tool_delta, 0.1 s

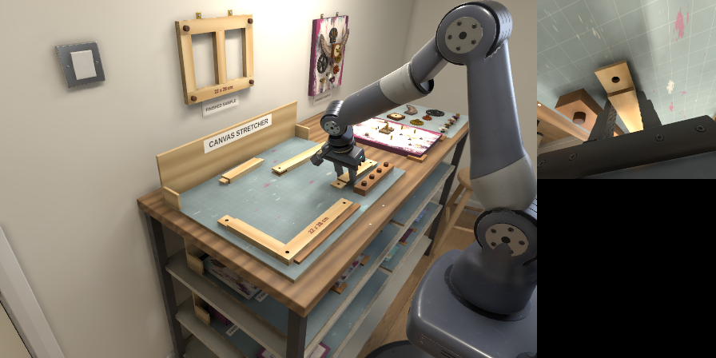R 234 504 882, 27 92 28, -72 0 69, 33. Base. Camera 535, 0 50 86, 100 -1 0

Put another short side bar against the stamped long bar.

R495500488500500500491
